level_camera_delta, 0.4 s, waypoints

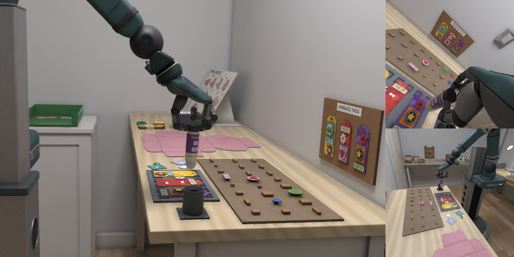R 10 186 1012, 1 100 0, 100 -1 7, 14, tips 17 27 107, 18 66 108, 6 45 63. Base. Camera 343, 1 17 99, 100 -4 0

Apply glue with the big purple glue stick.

R507495405499522500486t500506498i501491496m500500500 B500500500
